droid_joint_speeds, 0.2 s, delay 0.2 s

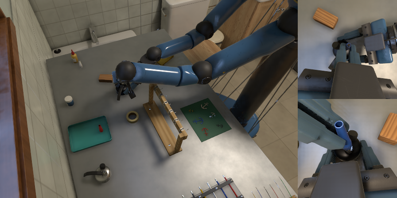R joints -34 44 50 2 -39 -2, 727 222 20, 67 47 -58, 57 -82 0, 59. L joints 13 52 57 37 -103 -77, 722 228 91, 16 -56 -81, -96 -26 -1, 11. Torso joints 614. Base. Camera 602 886 831, 0 -59 -81, -100 -2 2

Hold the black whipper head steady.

[0.00, 0.00, 0.00, 0.00, 0.00, 0.00, 0.48, 0.00, -0.02, -0.03, -0.01, 0.04, -0.03, 1.00, 0.000, 0.000, 0.000, 0.00]
